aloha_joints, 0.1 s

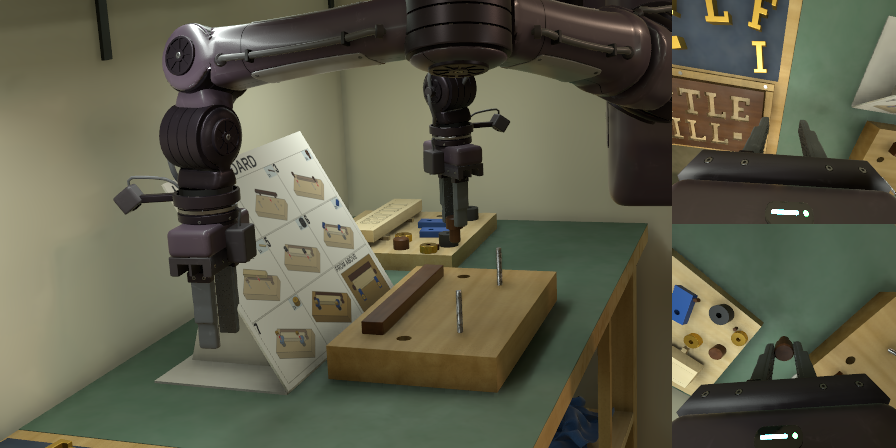R joints 117 62 -122 120 -78 6 103, 406 -276 107, 1 -1 -100, -68 74 -1, 27. L joints 119 57 -126 81 -81 16 111, 516 419 145, 0 0 -100, 0 -100 0, 42. Torso joints 749. Base. Camera 31 1461 514, 31 -92 -22, -95 -30 -6
[2.071, 1.000, -2.197, 1.422, -1.418, 0.286, 1.931, 0.38, 2.041, 1.084, -2.122, 2.102, -1.357, 0.104, 1.801, 0.24, 0.749, 0.000, 0.000, 0.000]

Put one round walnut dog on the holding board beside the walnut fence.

[2.070, 1.001, -2.197, 1.422, -1.417, 0.286, 1.931, 0.38, 2.001, 0.949, -2.084, 2.178, -1.304, 0.107, 1.998, 0.00, 0.750, 0.000, 0.000, 0.000]
